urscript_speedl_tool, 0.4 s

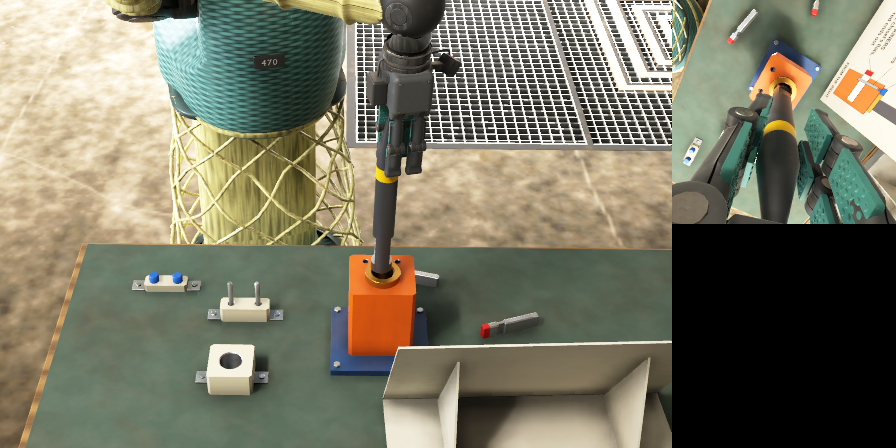R 92 834 1198, -2 100 0, 24 0 -97, 31. Base. Camera 1201, 0 62 78, 100 0 0

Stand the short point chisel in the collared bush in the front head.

speedl(in_tool([0.002, 0.001, 0.032, 0.00, 0.00, 0.00]), a=5)
rq_move(209)
set_base([0.000, 0.000, 0.000])
